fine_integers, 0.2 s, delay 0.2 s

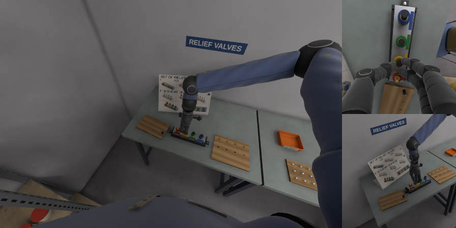R 615 -33 94, 1 0 -100, -98 19 -1, 8, tips 0 -18 177, 15 15 179, -15 10 177. Base. Camera 134 4 822, 63 8 -77, 12 -99 0
61454,-3294,9438,-19888,24223,-20,755,0,-1776,17699,1517,1494,17888,-1517,965,17743,0,0,0

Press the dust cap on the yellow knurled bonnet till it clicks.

61460,-3295,9440,-19884,24226,-20,1878,0,-2152,17700,1517,1969,17886,-1517,1900,17840,1,0,3
